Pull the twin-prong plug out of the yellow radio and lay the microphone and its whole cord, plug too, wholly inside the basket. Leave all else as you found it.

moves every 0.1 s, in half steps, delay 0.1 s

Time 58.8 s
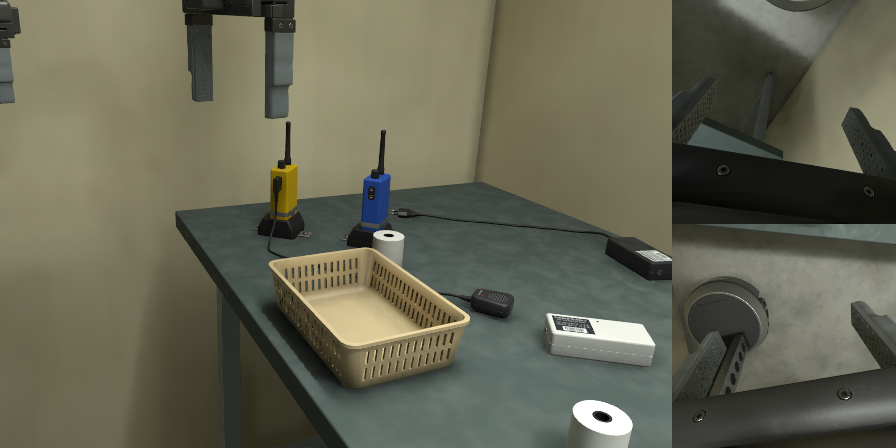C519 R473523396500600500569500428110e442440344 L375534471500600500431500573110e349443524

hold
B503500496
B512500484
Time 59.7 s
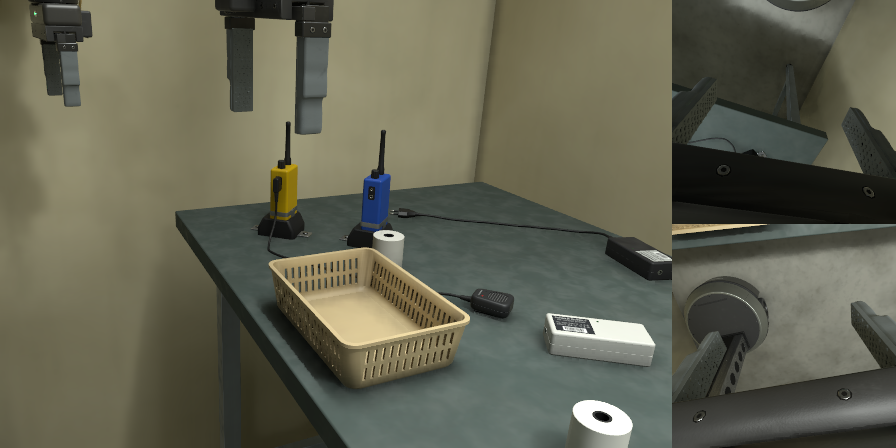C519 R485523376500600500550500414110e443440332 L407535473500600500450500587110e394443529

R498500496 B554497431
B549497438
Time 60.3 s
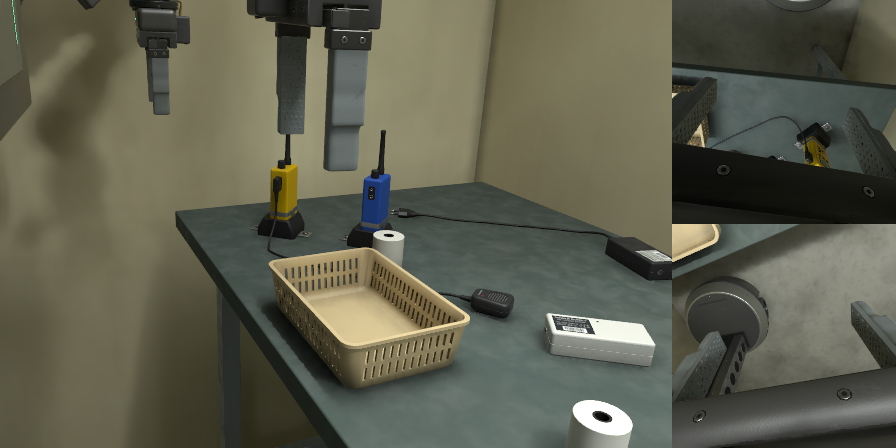C519 R493524355500600500530500405110e441440322 L437535466499600500470500595110e436443525

R494496504 L492498503
hold
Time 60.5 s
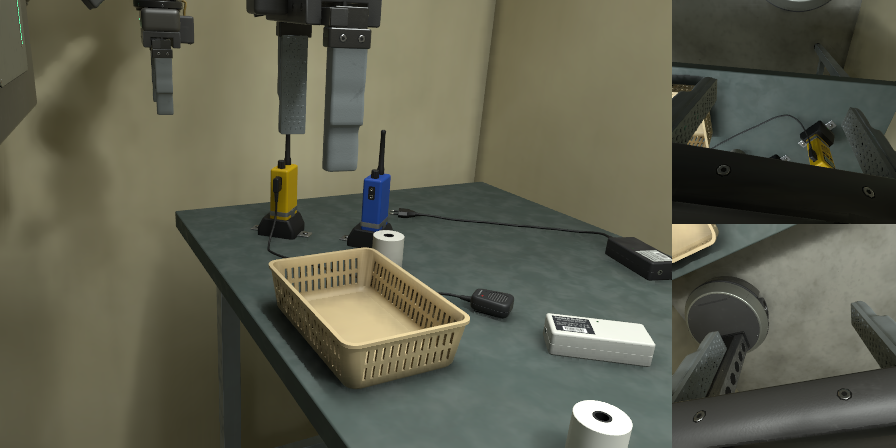C519 R492523356500600500530500405110e441440322 L436534466500600500470500595110e436443525

hold
hold
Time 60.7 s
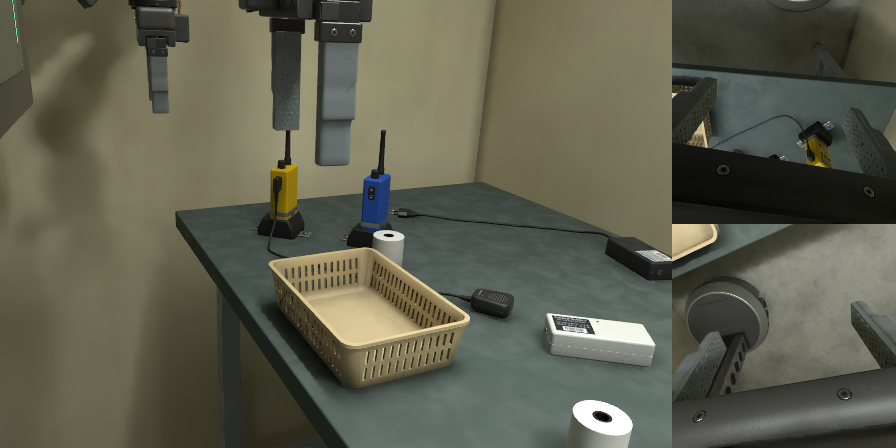C519 R491523356500600500530500405110e441440322 L436534467500600500470500595110e436443525

hold
hold
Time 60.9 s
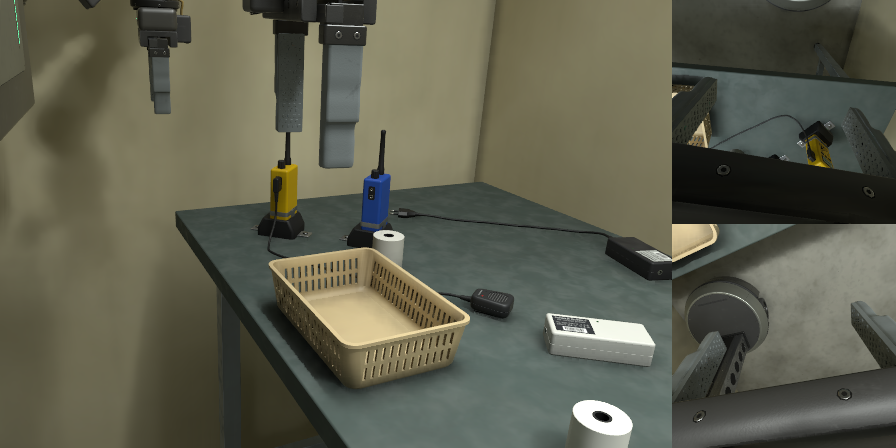C519 R492524356500600500530500405110e441440322 L436535466500600500470500595110e436443525

hold
hold
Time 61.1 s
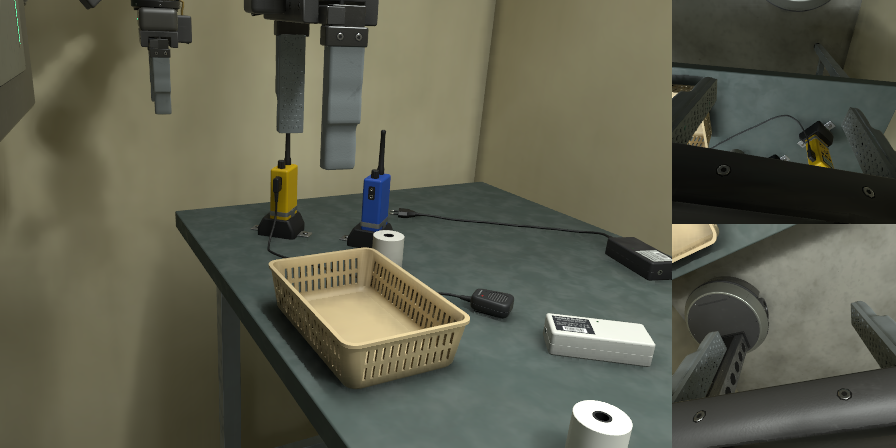C519 R492523356500600500530500405110e441440322 L436534466500600500470500595110e436443525

hold
hold
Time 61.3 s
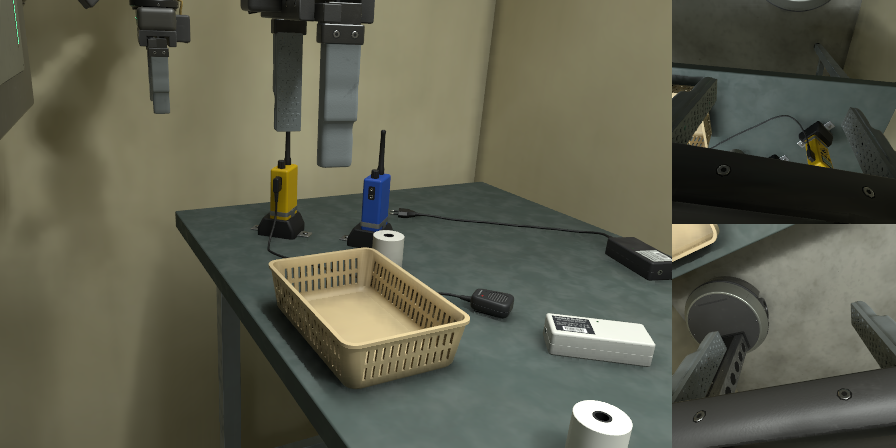C519 R492523356500600500530500405110e441440322 L436534467500600500470500595110e436443525

L509508509502494498460
L519516518506486494460
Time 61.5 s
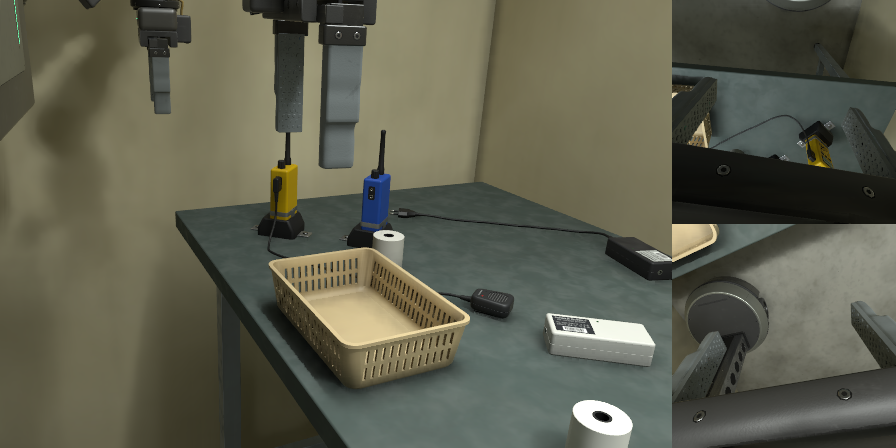C519 R492523356500600500530500405110e441440322 L437535467500600500469500595110e436443525

L534528531511474491460
L545536540513466487460
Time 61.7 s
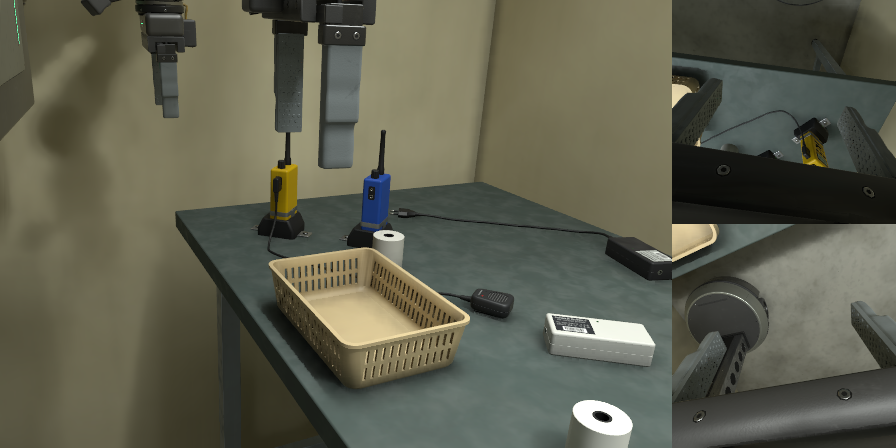C519 R492523356500600500530500405110e441440322 L440537470503600504461498592087e437444524

L551542546515462485460
L553544546515460483463e508508477
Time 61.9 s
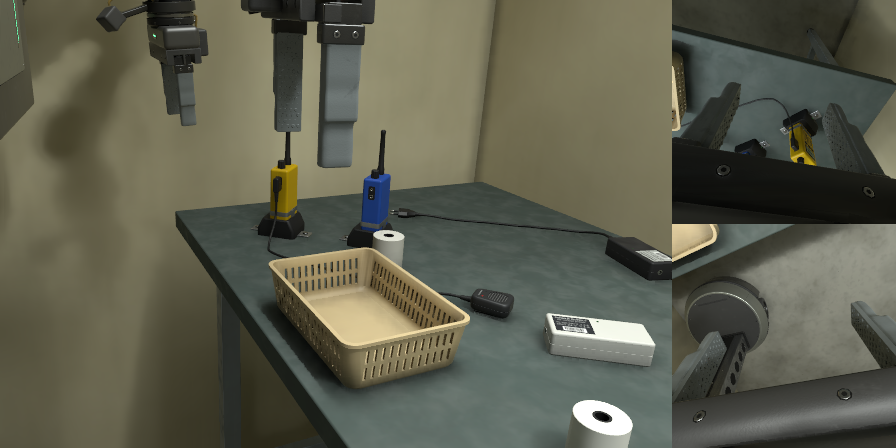C519 R492523356500600500530500405110e441440322 L445542474507599510449495586058e438446523

L550542548515460483500e504500470
L550540548515460483500e508506469
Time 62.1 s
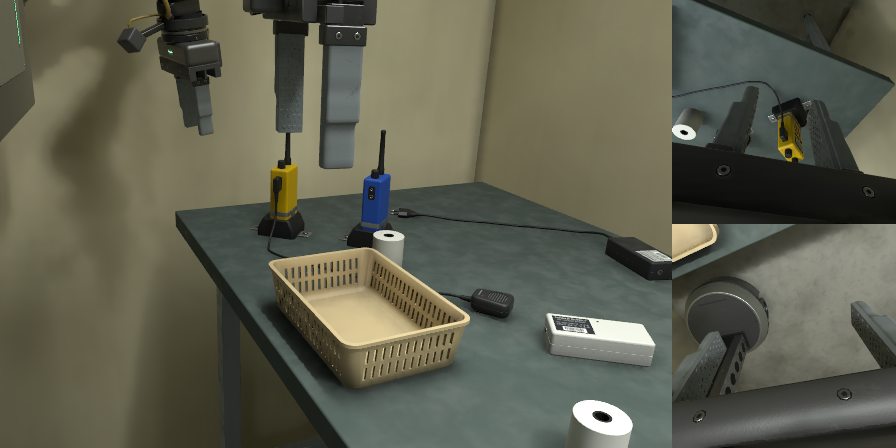C519 R492523356500600500530500405110e441440322 L450546479511598516437494578035e439446520

L551540546515462485500e516520473
L550542548515462485500
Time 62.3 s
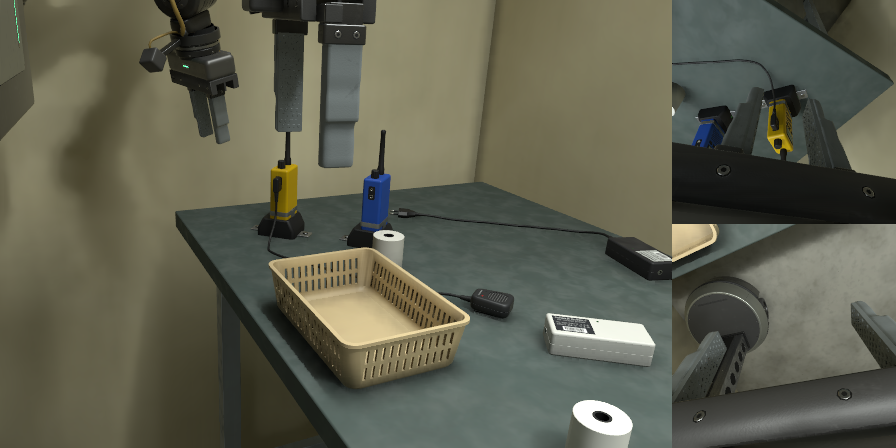C519 R492523356500600500530500405110e441440322 L455550483513596523427494568035e440448517

L550542548517462483500
L551542546517460483500
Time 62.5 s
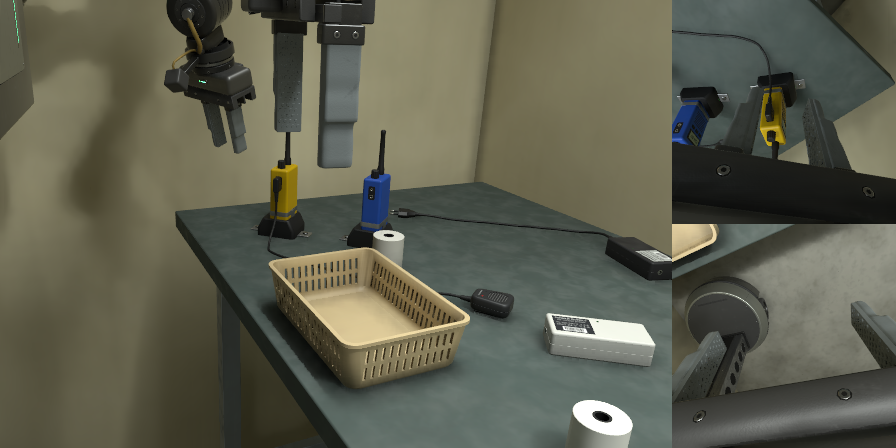C519 R492523356500600500530500405110e441440322 L460554488514594530418494557035e442452515

L549540546515460483500
L547540546513462485500
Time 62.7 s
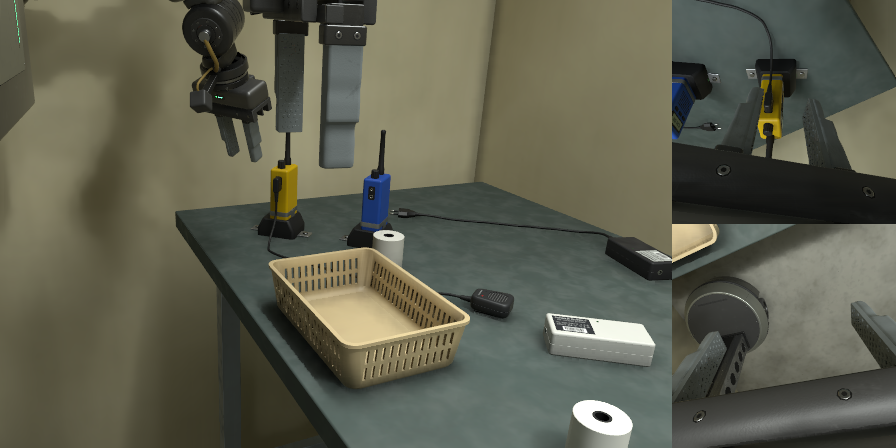C519 R492523356500600500530500405110e441440322 L465559493515592537411496545035e444456512

L540546547513470487500
L533552545511478491500
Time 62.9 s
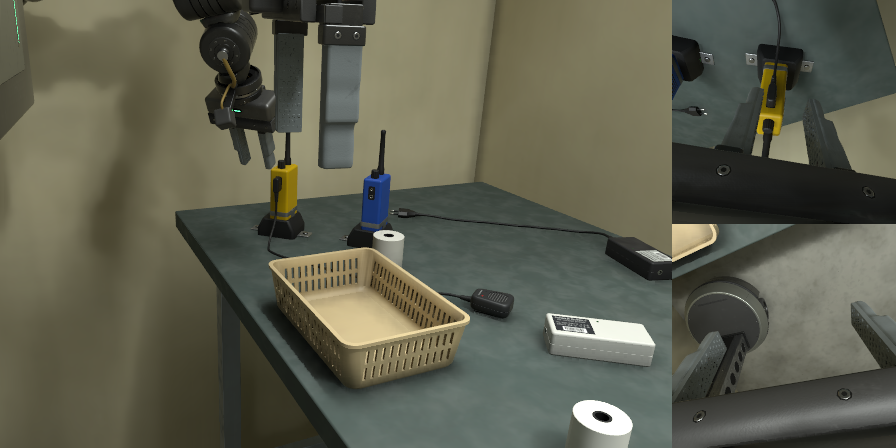C519 R492523356500600500530500405110e441440322 L470563497514589543406498534035e446461511

L521550540506488494500
L513546533
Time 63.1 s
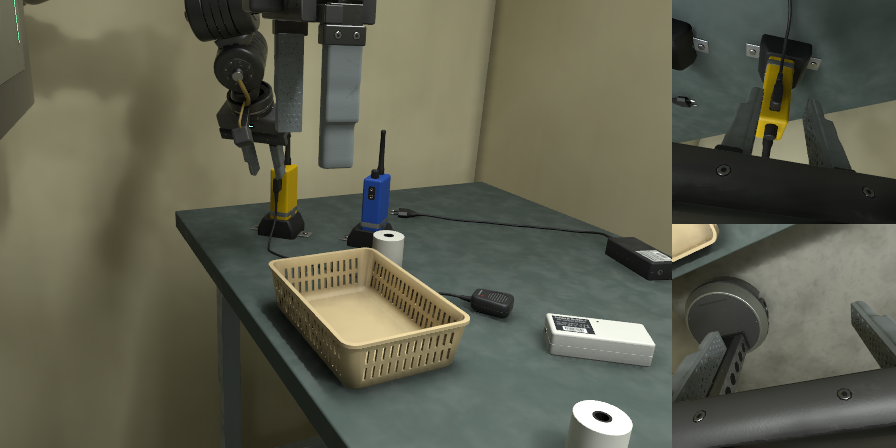C519 R492523356500600500530500405110e441440322 L472568501513588546404499529035e448466511

L506536523
L503530516
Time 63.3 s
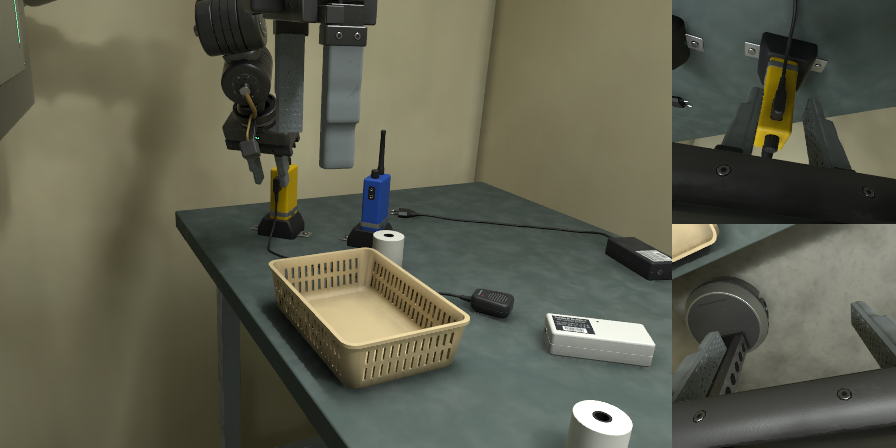C519 R492523356500600500530500405110e441440322 L473572504514588546404500529035e449469512

L501516508
hold
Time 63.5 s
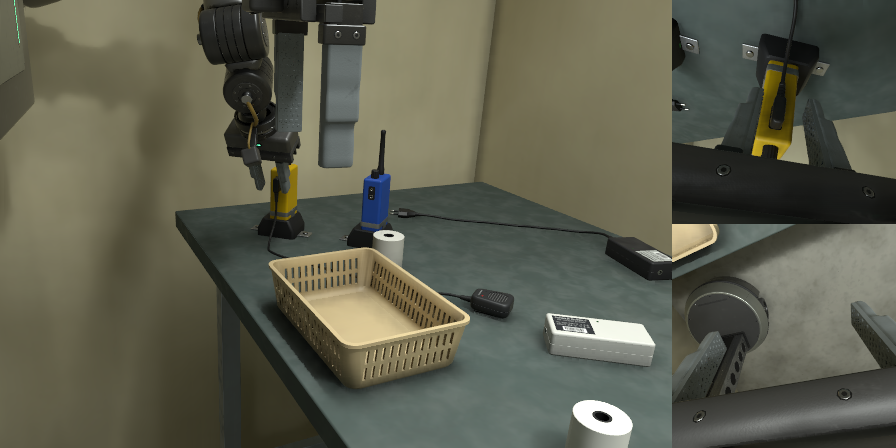C519 R492523356500600500530500405110e441440322 L473574505514588546404500529035e449471513

hold
hold
hold
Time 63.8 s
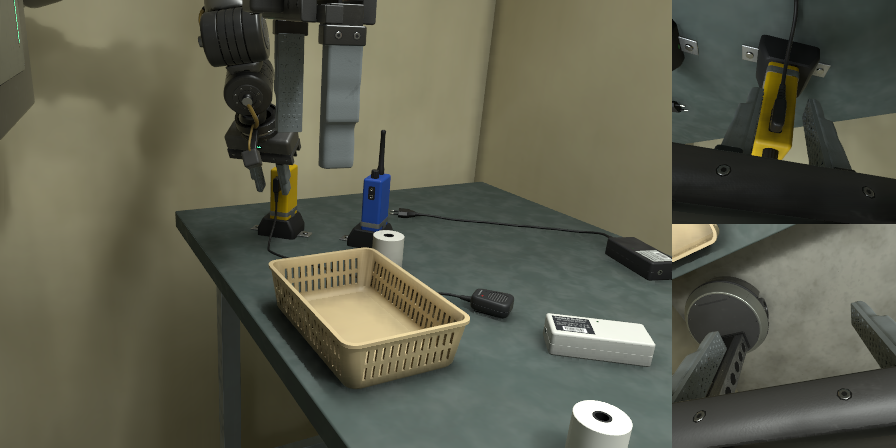C519 R492523356500600500530500405110e441440322 L473574505514588546404500529035e449471513

L502500502498498500464
L504502502
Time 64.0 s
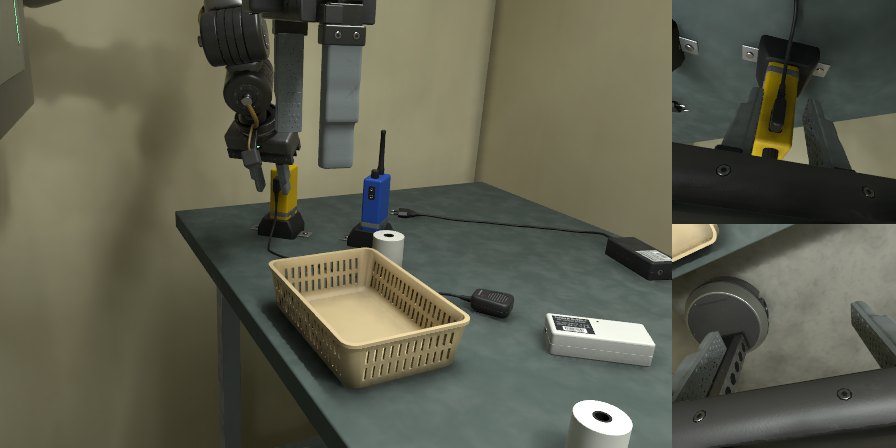C519 R492523356500600500530500405110e441440322 L474574505514588546404500529035e449471513

hold
hold
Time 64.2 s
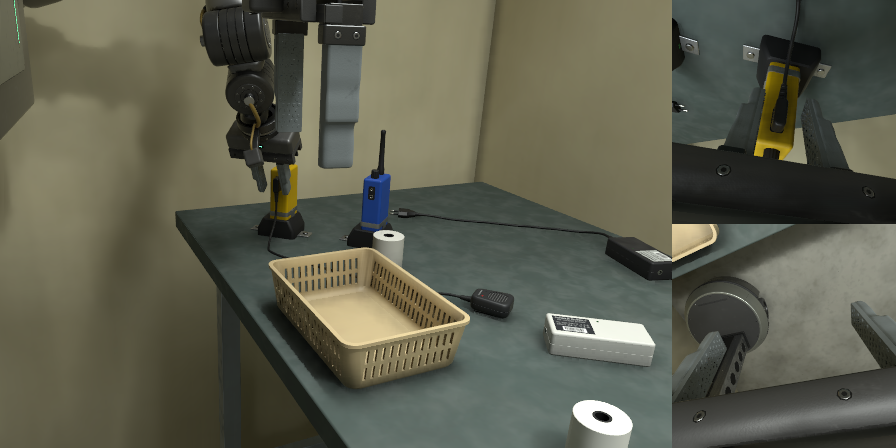C519 R492523356500600500530500405110e441440322 L474575505513588546404500528018e449471513

hold
hold
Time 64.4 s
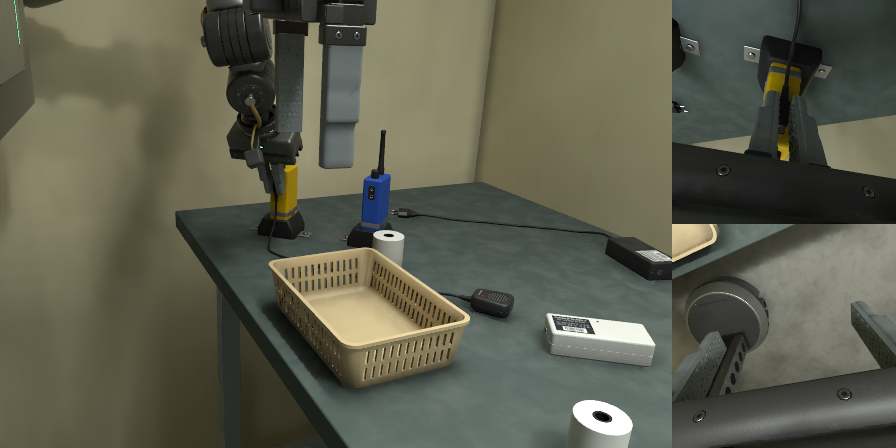C519 R492523356500600500530500405110e441440322 L474575505513588546404500528009e449471513

L496498494
L495498488
L492498477
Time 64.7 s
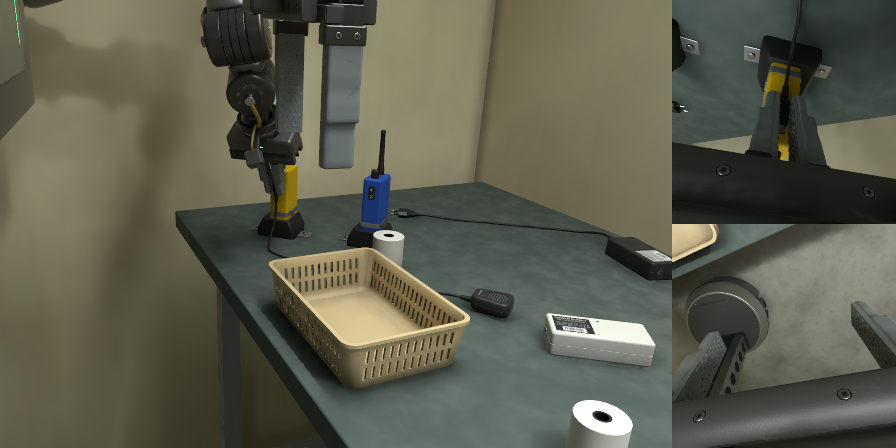C519 R492523356500600500530500405110e441440322 L474575505514588546404500528009e449471513

L488498469
L486492455
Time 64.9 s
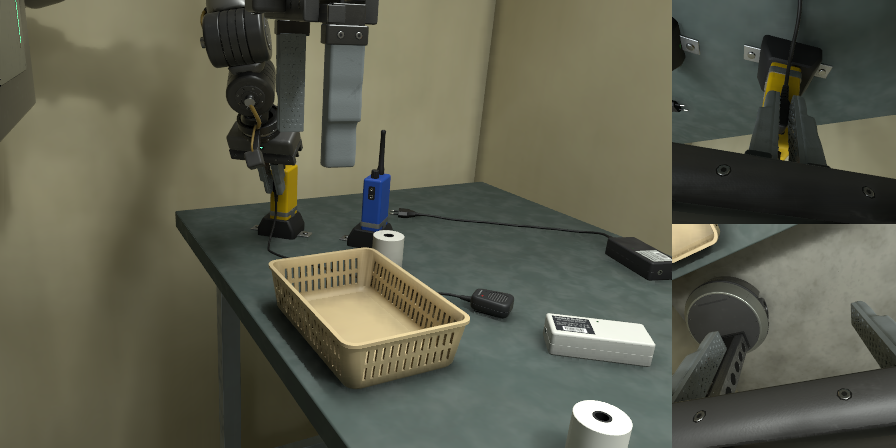C519 R492523357500600499530499405110e441440322 L474575505514588546404500528009e450471511

L484482451
L491454467
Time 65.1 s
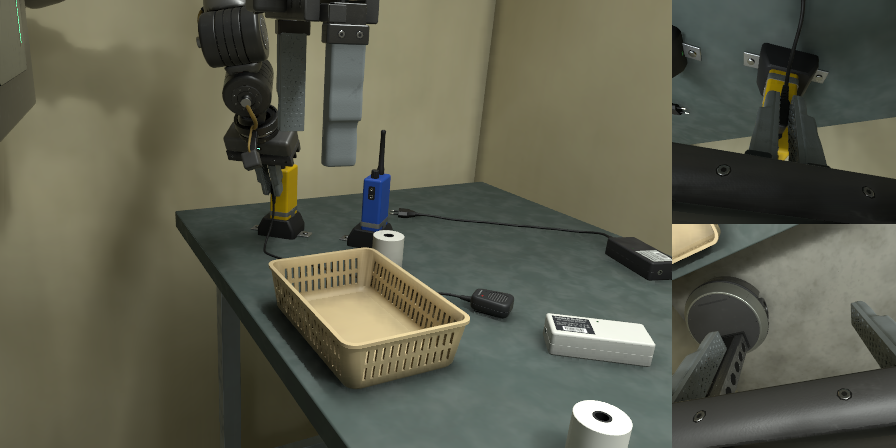C519 R492523356500600500530500405110e441440322 L472574500513588546404500528009e449470508

L495428486e477432484
L498412498e467410487
